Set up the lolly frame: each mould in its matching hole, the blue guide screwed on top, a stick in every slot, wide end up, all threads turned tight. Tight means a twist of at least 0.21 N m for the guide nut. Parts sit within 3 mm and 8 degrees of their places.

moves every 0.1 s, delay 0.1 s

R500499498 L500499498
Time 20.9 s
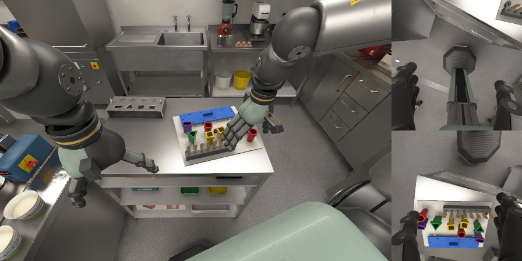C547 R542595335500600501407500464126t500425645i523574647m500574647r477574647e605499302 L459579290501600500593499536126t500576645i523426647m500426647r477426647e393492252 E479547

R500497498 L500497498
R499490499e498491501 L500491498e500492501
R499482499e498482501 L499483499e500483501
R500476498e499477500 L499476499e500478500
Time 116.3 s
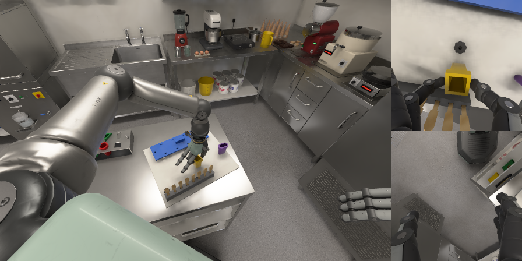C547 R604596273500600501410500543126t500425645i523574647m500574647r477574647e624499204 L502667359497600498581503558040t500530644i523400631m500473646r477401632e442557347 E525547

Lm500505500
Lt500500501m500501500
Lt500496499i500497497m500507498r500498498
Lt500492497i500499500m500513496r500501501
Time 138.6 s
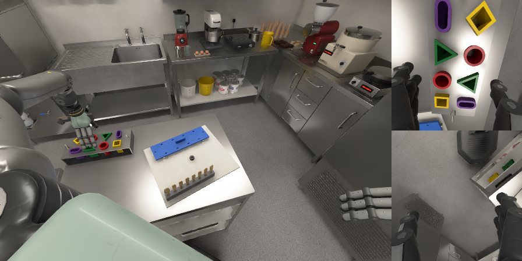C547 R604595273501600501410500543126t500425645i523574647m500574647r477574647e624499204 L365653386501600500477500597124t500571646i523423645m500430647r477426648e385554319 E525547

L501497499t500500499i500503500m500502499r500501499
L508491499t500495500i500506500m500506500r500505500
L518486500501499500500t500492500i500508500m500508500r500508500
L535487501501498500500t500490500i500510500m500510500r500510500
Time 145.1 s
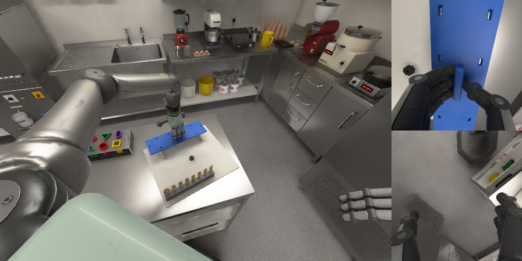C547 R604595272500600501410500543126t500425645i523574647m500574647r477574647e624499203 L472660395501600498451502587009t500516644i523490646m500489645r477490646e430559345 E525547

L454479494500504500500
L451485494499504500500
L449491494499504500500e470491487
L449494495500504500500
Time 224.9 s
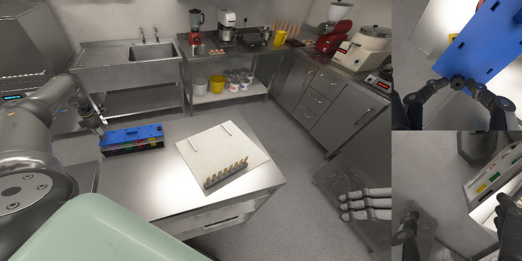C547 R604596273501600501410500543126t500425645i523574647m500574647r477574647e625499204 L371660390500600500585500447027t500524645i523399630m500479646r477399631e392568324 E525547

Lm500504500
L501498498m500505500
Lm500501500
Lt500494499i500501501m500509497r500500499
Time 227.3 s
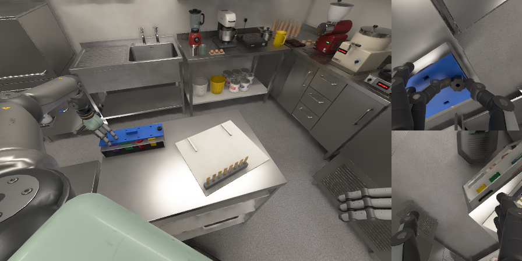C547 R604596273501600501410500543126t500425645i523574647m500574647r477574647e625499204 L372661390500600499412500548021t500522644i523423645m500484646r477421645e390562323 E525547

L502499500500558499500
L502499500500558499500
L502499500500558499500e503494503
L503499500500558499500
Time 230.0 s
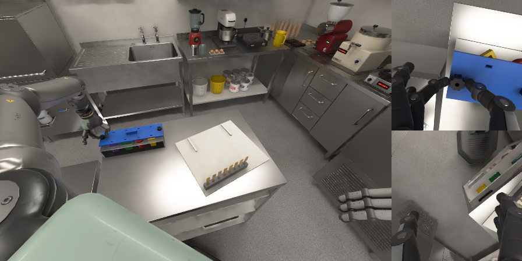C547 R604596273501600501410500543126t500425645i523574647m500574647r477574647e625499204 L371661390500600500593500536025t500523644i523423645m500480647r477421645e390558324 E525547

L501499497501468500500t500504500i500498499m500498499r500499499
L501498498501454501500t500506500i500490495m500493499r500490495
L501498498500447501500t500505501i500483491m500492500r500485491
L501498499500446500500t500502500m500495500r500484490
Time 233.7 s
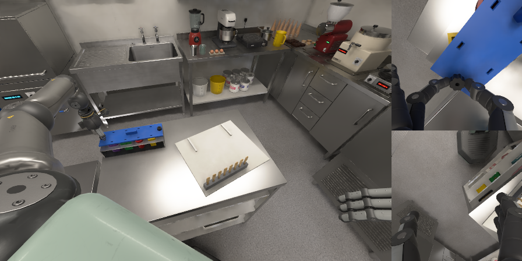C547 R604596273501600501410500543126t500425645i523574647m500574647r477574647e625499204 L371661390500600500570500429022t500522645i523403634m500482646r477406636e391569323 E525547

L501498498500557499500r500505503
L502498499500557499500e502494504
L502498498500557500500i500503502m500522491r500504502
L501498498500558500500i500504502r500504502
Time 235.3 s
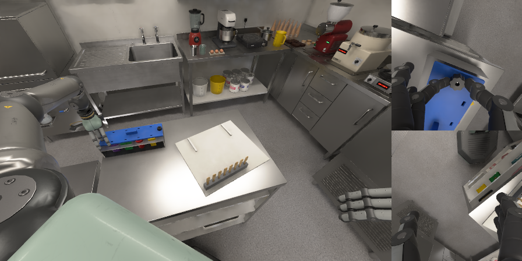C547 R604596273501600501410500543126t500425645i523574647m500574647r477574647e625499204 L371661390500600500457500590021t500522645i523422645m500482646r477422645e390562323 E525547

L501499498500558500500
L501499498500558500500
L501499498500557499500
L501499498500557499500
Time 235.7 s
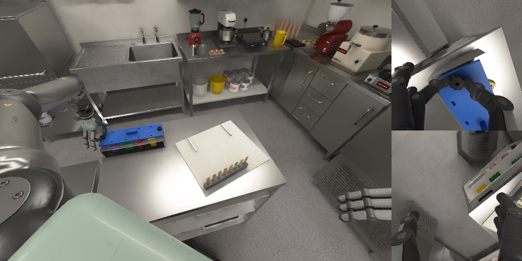C547 R604596273501600501410500543126t500425645i523574647m500574647r477574647e625499204 L371661390500600500541500591021t500521644i523422645m500482646r477422645e390560323 E525547

L501499499500557500500
L501499499500544500500
L501499498500522500500
hold
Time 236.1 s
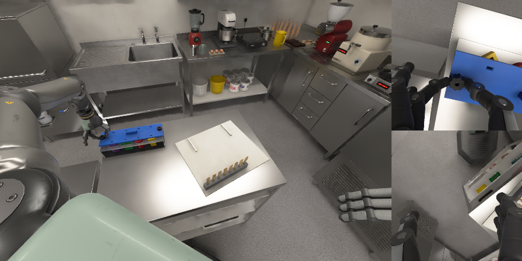C547 R604596273501600501410500543126t500425645i523574647m500574647r477574647e625499204 L371661390500600500595500531021t500521644i523422645m500482646r477422645e390559324 E525547

hold
L501499498500499500500t500489496m500517493
L501499498500497500500t500496499m500506498
L501499498500495500500t500501500m500500501
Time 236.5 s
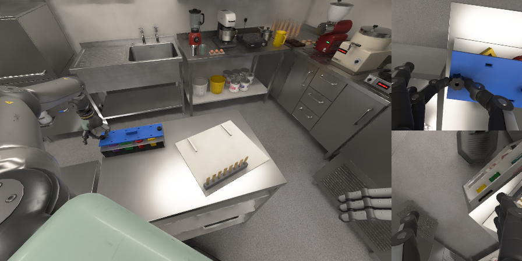C547 R604596273501600501410500543126t500425645i523574647m500574647r477574647e625499204 L371661390500600500595500530022t500521644i523422645m500482646r477422645e390559324 E525547

L501499498500492500500m500499500
L501499498500488500500t500501500
L501499498500482500500t500501500m500500499
L501499498500467500500t500503500m500499499e502500502
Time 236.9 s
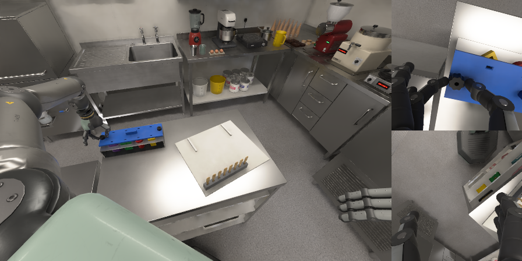C547 R604596273501600501410500543126t500425645i523574647m500574647r477574647e625499204 L371661390500600500591500541026t500523645i523422645m500479647r477422645e390559324 E525547

L501499498501453501500t500506500i500492496m500495499r500492496
L501498499501447501500t500507500i500485492m500495500r500486492
L501498498500445500500t500505500i500480488r500486492
L501499498500444500500t500501500r500487491
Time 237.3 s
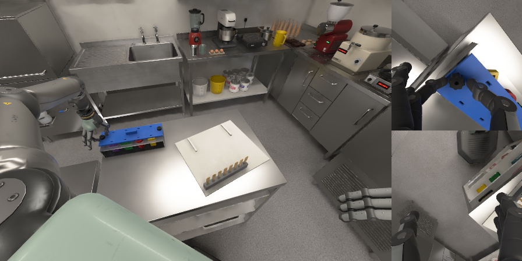C547 R604596273501600501410500543126t500425645i523574647m500574647r477574647e625499204 L372661390500600500549500587033t500527645i523416642m500476646r477416642e389560323 E525547

L501499499500445501500i500490492r500489493
L501498499500446501500i500494495r500491494
L501498498500446501500i500495496r500493495
L500499499500444501500
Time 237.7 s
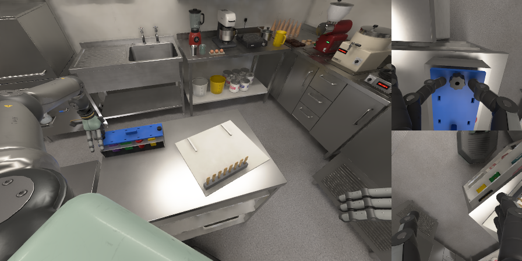C547 R604596273501600501410500543126t500425645i523574647m500574647r477574647e625499204 L372661390500600500458500591036t500528645i523400631m500475646r477400632e390562323 E525547

L501499499500445500500
L501499499500445500500r500499499
L501498499500446501500
L501498499500445501500
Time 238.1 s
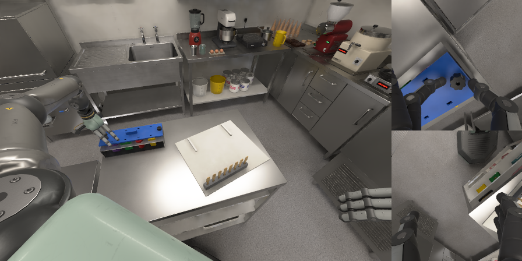C547 R604596273501600501410500543126t500425645i523574647m500574647r477574647e625499204 L372661390500600500408500540036t500528645i523399630m500475646r477399630e390564324 E525547

L500498499501445501500r500498498
L500499498500445501500
L500499498500445500500
L501498499501445500500
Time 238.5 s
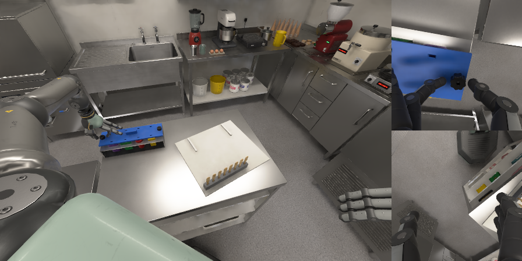C547 R604596273501600501410500543126t500425645i523574647m500574647r477574647e625499204 L372661390500600500409499459036t500528645i523399630m500475646r477399631e391566324 E525547

L500498498500446501500e502500501
L500498498500446501500
L500498499500445500500
L500499498500444500500
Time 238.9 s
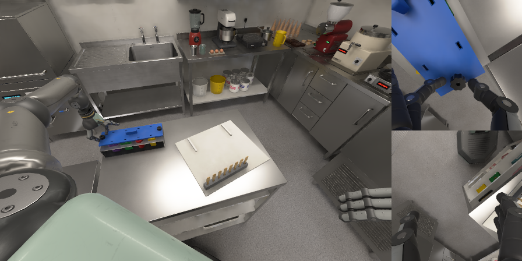C547 R604596273501600501410500543126t500425645i523574647m500574647r477574647e625499204 L371661391500600500469500405036t500528645i523399630m500475646r477399631e391566324 E525547

L500499498500446501500t500499500m500501500r500498498
L500498497501446501500m500503500
L500498497501445501500t500493498i500501501m500511497r500501500
L500498497500445500500t500498500i500499499m500502500r500498498
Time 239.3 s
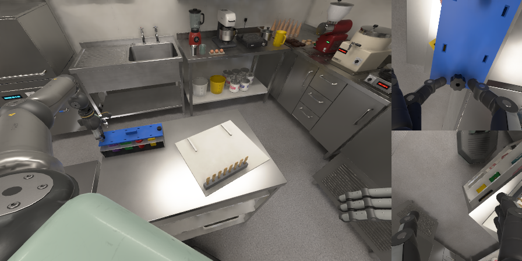C547 R604596273501600501410500543126t500425645i523574647m500574647r477574647e624499204 L371661390500600500550500413035t500528645i523399630m500475646r477399631e391568323 E525547

L502499498500448500500t500496501m500503501
L501499498500468501500t500497501m500502502
Lm500498501
L501498498501499500500m500498500
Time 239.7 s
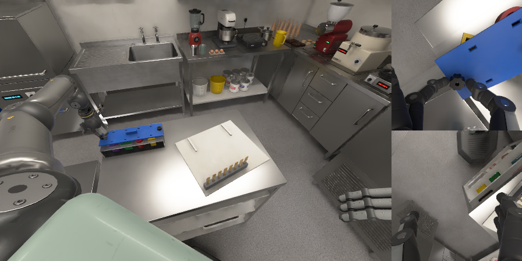C547 R604596273501600501410500543126t500425645i523574647m500574647r477574647e625499204 L371661390500600499594500465027t500524645i523399631m500480647r477400632e392570323 E525547

Lt500493497i500499499m500513495r500499499
L500499498500500500500t500485494i500502502m500525489r500502501
Lt500479491i500506505m500532484r500505504
Li500507506m500530486r500506505
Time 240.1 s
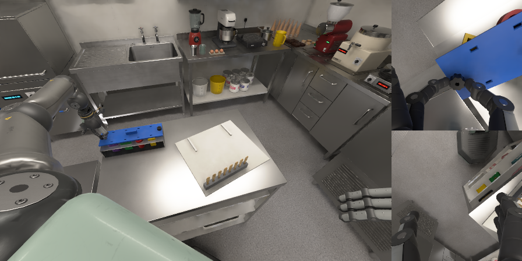C547 R604596273501600501410500543126t500425645i523574647m500574647r477574647e625499204 L371661390500600500594500466022t500522644i523401632m500482646r477403634e392570323 E525547

L501498498500502500500i500508506r500505503
L501498498500514500500r500503502
L501498498500528500500i500504502r500502502
L501498498500541499500t500483494i500501501m500525489r500506503
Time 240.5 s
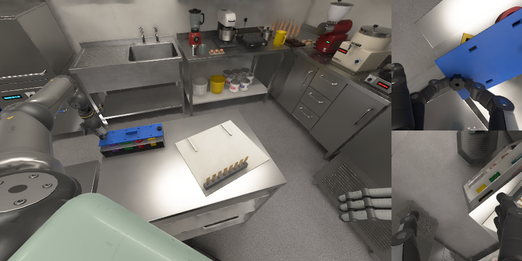C547 R604596273501600501410500543126t500425645i523574647m500574647r477574647e625499204 L371661390500600500591500458021t500521644i523410639m500482646r477410639e392570323 E525547

L501498498500550499500t500486495m500522491r500504503
L501498498500554500500t500483494m500525490r500501501
L501498498500555500500t500481492m500527487
L501498498500555499500t500480492m500529486
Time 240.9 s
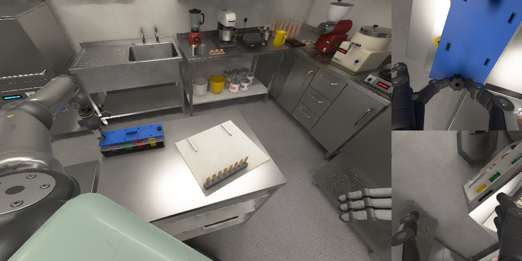C547 R604596273501600501410500543126t500425645i523574647m500574647r477574647e625499204 L371661390500600500542500409022t500522644i523413641m500482646r477415643e391569323 E525547

L501498498500555499500e501494503
L501499498500555499500
L501498498500555499500
L501498498500554500500
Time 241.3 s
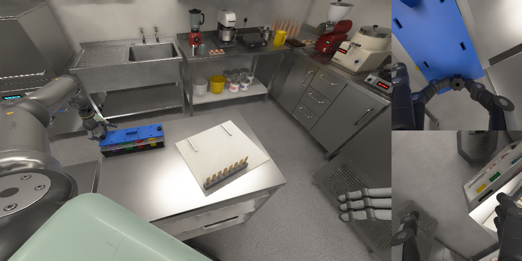C547 R604596273501600501410500543126t500425645i523574647m500574647r477574647e625499204 L371661390500600500461500408021t500522644i523412641m500483646r477413641e391567323 E525547

L501499499500555500500
L501498499500556500500
L501498499500555499500
L501499499500555499500
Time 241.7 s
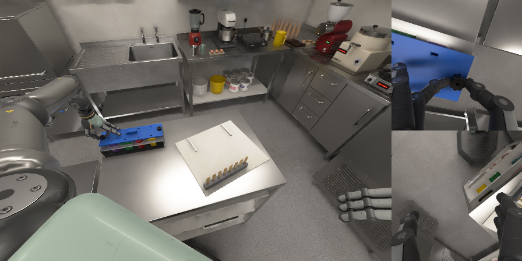C547 R604596273501600501410500543126t500425645i523574647m500574647r477574647e625499204 L372661390500600500406500467021t500522644i523412641m500483646r477413641e390565323 E525547

L501499499500555500500
L502498499500554500500
L502499499500555499500
L502499499500556499500
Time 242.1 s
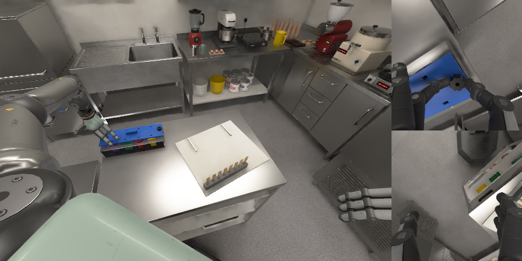C547 R604596273501600501410500543126t500425645i523574647m500574647r477574647e625499204 L371661390500600500412500547021t500522644i523412641m500483646r477413641e390564323 E525547

L502498499500556499500e501493502
L502499499500555499500
L502498499501555499500
L502499499501555499500
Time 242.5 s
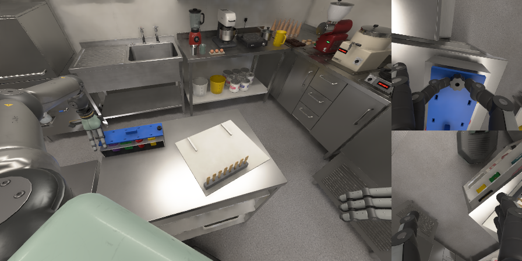C547 R604595273501600501410500543126t500425645i523574647m500574647r477574647e625499204 L371660390500600499476500597021t500522644i523412641m500483646r477413641e390561324 E525547

L502499498500555500500
L502499498500555500500
L502499499500555499500
L502499498500555499500
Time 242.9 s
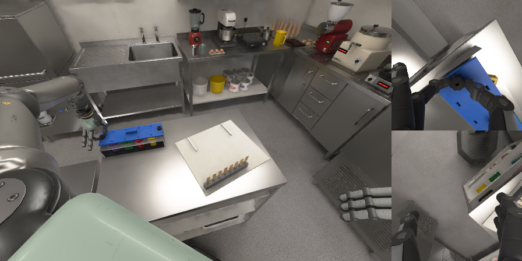C547 R604595273501600501410500543126t500425645i523574647m500574647r477574647e625499203 L371660390500600500564500577021t500522644i523412641m500483646r477413641e390559323 E525547

L502499498500551500500
L502499498500532500500
L502499498500511500500
hold
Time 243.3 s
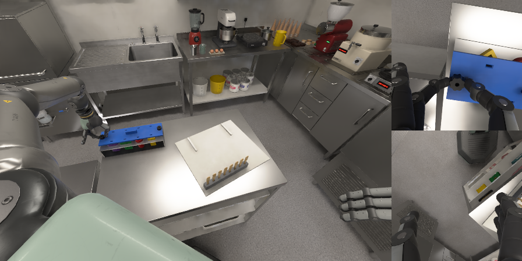C547 R604595273501600501410500543126t500425645i523574647m500574647r477574647e625499203 L371660390500600500596500529021t500521644i523412641m500482646r477413641e390558324 E525547

hold
Lt500490497i500499500m500515495r500499499
L502499498500497500500t500499500m500501500r500499500
L502499497500494500500t500501500m500499500
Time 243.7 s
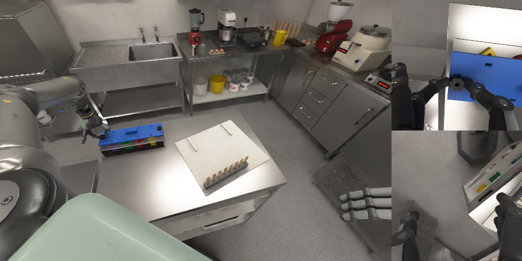C547 R604595273501600501410500543126t500425645i523574647m500574647r477574647e624499203 L371660390499600500596500527022t500521644i523412641m500482646r477414642e390558324 E525547

L501499497500492500500r500499499
L501499497500488500500t500501500
L501499498500482500500t500502500m500501500r500501501
L501499498500467500500t500505500m500498500r500502502
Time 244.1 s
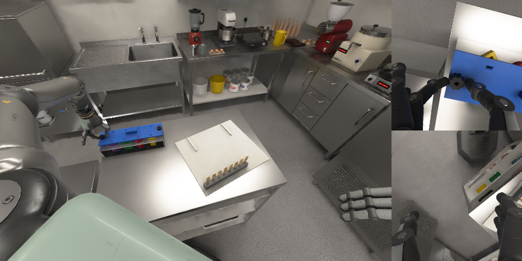C547 R604595273501600501410500543126t500425645i523574647m500574647r477574647e624499203 L371660390500600500591500542026t500523644i523412640m500479647r477413641e389558323 E525547

L501498499500453500500m500497499r500501501
L501498498500447501500t500503500i500500501r500499500
L501499498500446501500i500496497m500497500r500494496
L501499499500446501500i500491494r500490493e504501503
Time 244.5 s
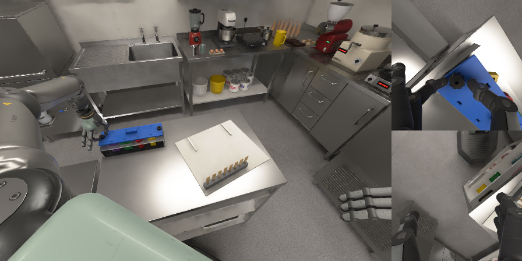C547 R604595273501600501410500543126t500425645i523574647m500574647r477574647e624499203 L372660390500600500533500595033t500527645i523410640m500477646r477413641e389560323 E525547

L501498499500446501500i500494495m500498501r500491494
L502498499501446501500
L501499498501446500500i500490492r500495496
L500499499500445500500m500499500r500494495
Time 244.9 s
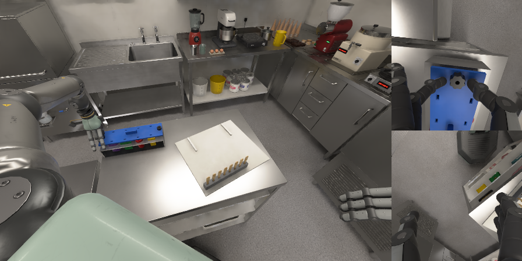C547 R604595273501600501410500543126t500425645i523574647m500574647r477574647e624499204 L372660390500600500463500593034t500527644i523408638m500475647r477405636e389560323 E525547

L500499499500445501500i500491493r500494494
L502499499500446501500r500495495
L501498499500446500500i500498498
L501498499500446500500
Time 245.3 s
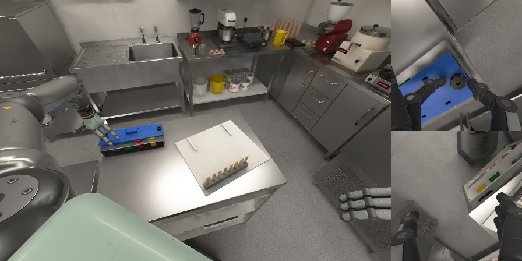C547 R604595273501600501410500543126t500425645i523574647m500574647r477574647e624499204 L372661390500600500406500535035t500527644i523399631m500474647r477399630e390563323 E525547

L501498499500446501500
L500499499500446501500i500499499
L500499498500446501500
L500498498500446501500
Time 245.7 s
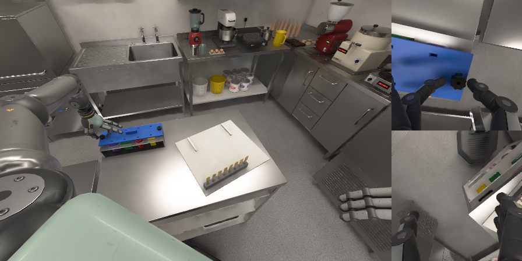C547 R604595273501600501410500543126t500425645i523574647m500574647r477574647e624499204 L372661390500600500411500455035t500527644i523398630m500474647r477398629e391565324 E525547

L500498499501445501500
L500498498501446500500
L500499498500446500500
L500499498500446501500
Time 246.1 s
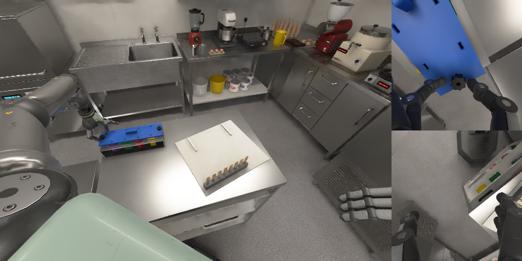C547 R604595273501600501410500543126t500425645i523574647m500574647r477574647e624499204 L371661390500600500483500401035t500527644i523398629m500474647r477398629e391567324 E525547

L501498498500446501500t500499500m500502500
L500498497501446500500t500498500m500504499r500500501
L500499498501446500500t500493499i500504504m500511497r500502502
L500498498500446501500t500498500i500499500m500502500r500500501
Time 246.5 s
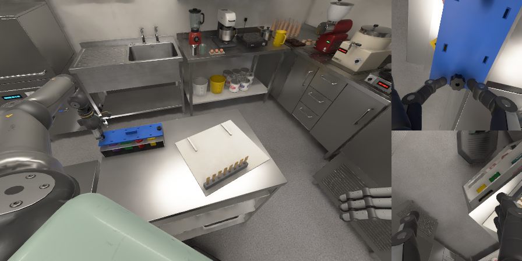C547 R604595273501600501410500543126t500425645i523574647m500574647r477574647e624499204 L371661390500600500561500421029t500525644i523398630m500478646r477398629e391569323 E525547

L501498497500449501500t500496501m500503501e502500502
L501499498500468500500t500501501m500498502
L501499498t500493498i500501501m500511497r500502502
Lt500485494i500504503m500523490r500506505
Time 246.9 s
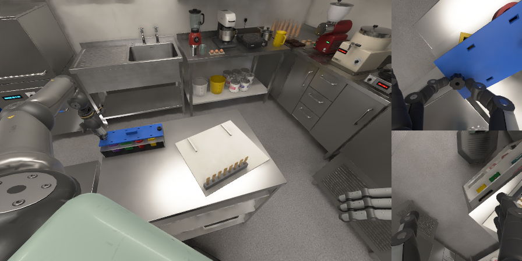C547 R604596273501600501410500543126t500425645i523574647m500574647r477574647e625499204 L371661390500600500591500458027t500524645i523398630m500479647r477398629e392569324 E525547

Lt500480491i500507506m500530485
L501498498501502500500t500481492i500507506m500528486r500506505
L501497498501514500500t500480492i500506505m500529486r500506505
L501497497500529500500t500483494i500507505m500526489r500506505
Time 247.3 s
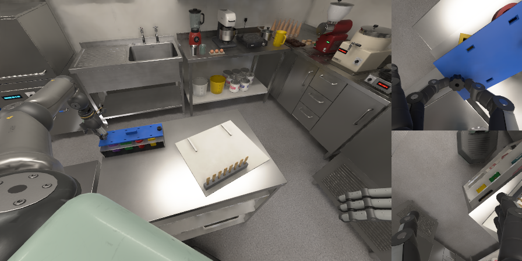C547 R604596273501600501410500543126t500425645i523574647m500574647r477574647e625499204 L371661390500600500589500455021t500521644i523405635m500482645r477404634e391569323 E525547

L501498498500543500500t500489497i500506504m500517494r500507505
L501498498500552500500t500491498m500514495
L501498498500556500500t500489496i500504502m500518493
L501498498500557499500t500486495i500504502m500521491r500502501
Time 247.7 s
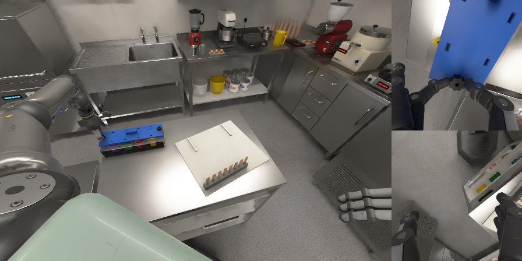C547 R604596273501600501410500543126t500425645i523574647m500574647r477574647e625499204 L371661390500600500541500409022t500522644i523411640m500482646r477411640e391569323 E525547

L501498498500557499500t500484494i500504502m500524490r500502501
L501498498500556500500t500482493i500505503m500526488r500503501
L500498498500548500500t500480492i500505502m500529486r500504502
L500498499500539500500i500504502r500504502
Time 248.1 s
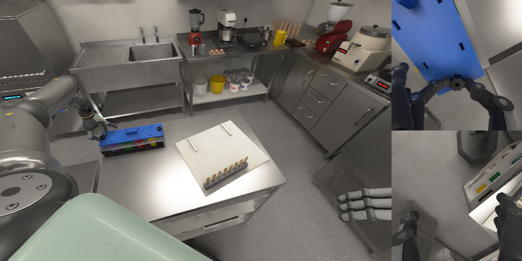C547 R604596273501600501410500543126t500425645i523574647m500574647r477574647e625499204 L372661390500600500459500409022t500522644i523416643m500482646r477414641e391567323 E525547

L500498499500534500500r500505503
L500498499500533500500i500503501r500505502
L500498499500534499500
L500498499500534499500
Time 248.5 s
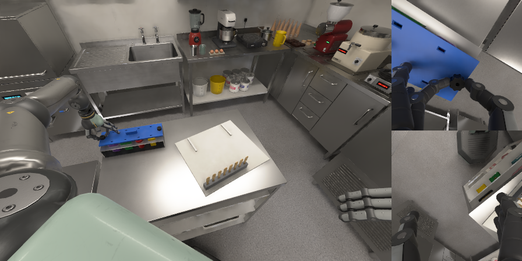C547 R604596273501600501410500543126t500425645i523574647m500574647r477574647e624499204 L371661390500600499419499442021t500521644i523421645m500482646r477419644e391567324 E525547

L501498499501533500500r500502501
L501498499501534500500e498495500
L501498499500534500500
L501498500500533500500
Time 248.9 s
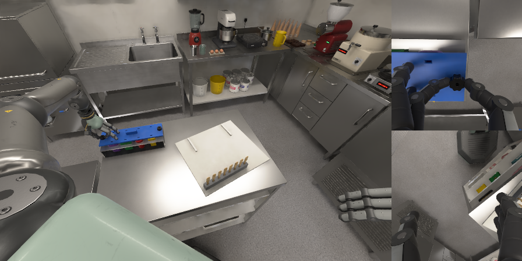C547 R604596273501600501410500543126t500425645i523574647m500574647r477574647e625499204 L371662390500600500401500489021t500521644i523422645m500482646r477422645e390565323 E525547

L501498500500534499500
L501498499500534499500
L502498499501533500500
L502498499501534500500
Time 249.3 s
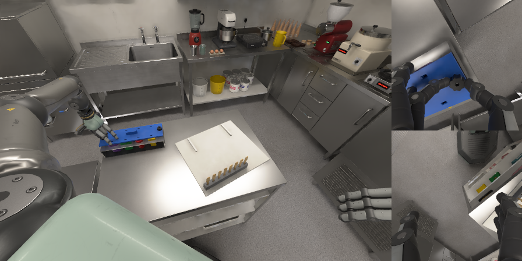C547 R604596273501600501410500543126t500425645i523574647m500574647r477574647e625499204 L371662390500600499408500539021t500521644i523422645m500482646r477422645e391564324 E525547

L502498499500534499500
L502498499500534499500
L502498499500534500500
L502498499500534500500
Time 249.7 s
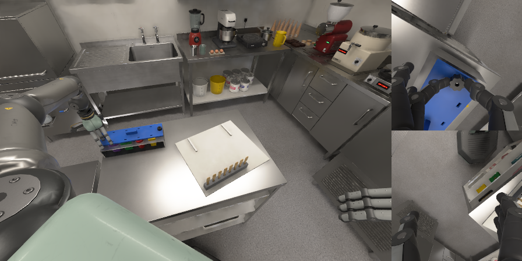C547 R604596273501600501410500543126t500425645i523574647m500574647r477574647e625499204 L371662390500600500440500580021t500521644i523422645m500482646r477422645e390563323 E525547

L502498499500533499500
L502498499500534499500
L503498499500534500500
L503498499500534500500e502495502
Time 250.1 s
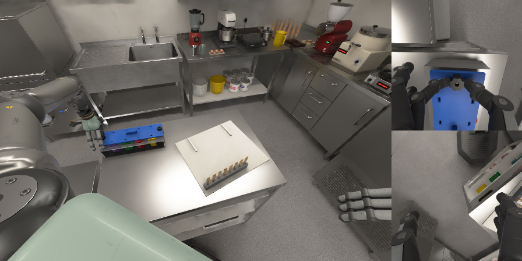C547 R604596273501600501410500543126t500425645i523574647m500574647r477574647e625499204 L371662390500600500486500599021t500521644i523422645m500482646r477422645e390563323 E525547

L502498499500534499500
L502498498500533499500
L502498498500533500500
L502498498500534500500
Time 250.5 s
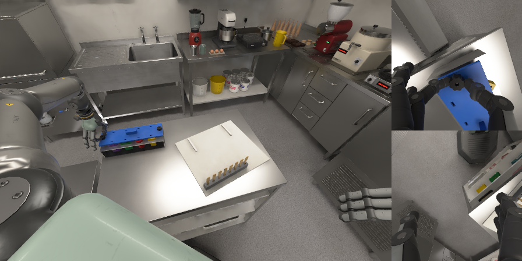C547 R604596273501600501410500543126t500425645i523574647m500574647r477574647e625499204 L371661390500600500536500593021t500521644i523422645m500482646r477422645e390561324 E525547

L502498498500534499500
L502498498500534499500
L501498499500534500500
L501498499500532500500
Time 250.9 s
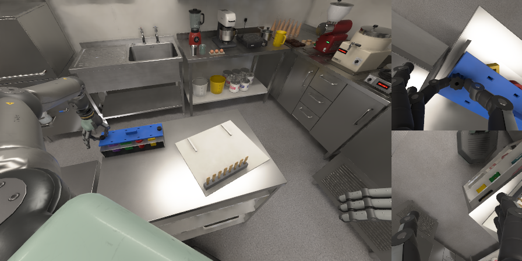C547 R604596273501600501410500543126t500425645i523574647m500574647r477574647e625499204 L371661390500600500581500558020t500520644i523422645m500482646r477422645e390559324 E525547

L501499498500500500500
hold
hold
hold
